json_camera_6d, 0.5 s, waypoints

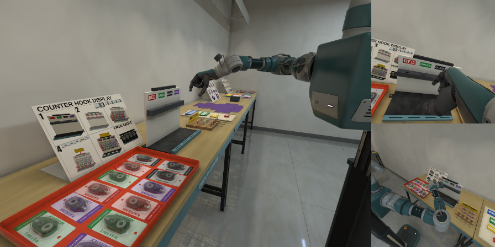R 50 -162 923, -46 87 17, -68 -47 56, 33, tips 15 13 125, 16 79 126, 6 44 74, -10 40 66, -21 39 60. Base. Camera 400, 2 -96 -28
{"arm": {"position": [0.050, -0.162, 0.923], "rotation": [-0.571, -0.146, -0.808, -0.676, -0.474, 0.564], "gripper": 0.033, "thumb": [0.015, 0.013, 0.125], "index": [0.016, 0.079, 0.126], "middle": [0.006, 0.044, 0.074], "ring": [-0.010, 0.040, 0.066], "little": [-0.021, 0.039, 0.060]}, "base": [0.000, 0.000, 0.000]}

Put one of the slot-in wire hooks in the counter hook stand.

{"arm": {"position": [0.086, -0.137, 1.021], "rotation": [-0.676, -0.586, -0.447, -0.228, -0.411, 0.883], "gripper": 0.019, "thumb": [0.015, 0.021, 0.124], "index": [0.015, 0.071, 0.126], "middle": [0.006, 0.044, 0.074], "ring": [-0.010, 0.039, 0.066], "little": [-0.021, 0.039, 0.059]}, "base": [0.000, 0.000, 0.000]}
